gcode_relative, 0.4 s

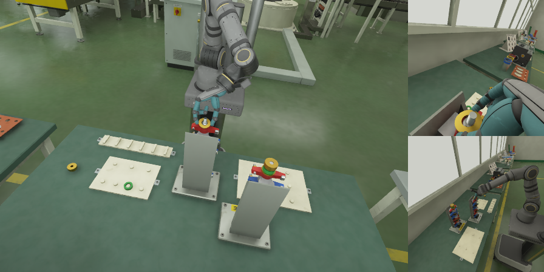R 547 44 305, 47 6 -88, 17 -98 2, 20, tips 13 16 105, 12 61 105, 5 36 58. Base. Camera 1080 92 721, -75 -6 -66, -17 98 10

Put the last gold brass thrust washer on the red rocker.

G91 G1 X-3.4 Y-0.7 Z-3.5 A0.0 B0.0 C0.0 S13.2
M100 (index) 0.1 -1.6 -0.4
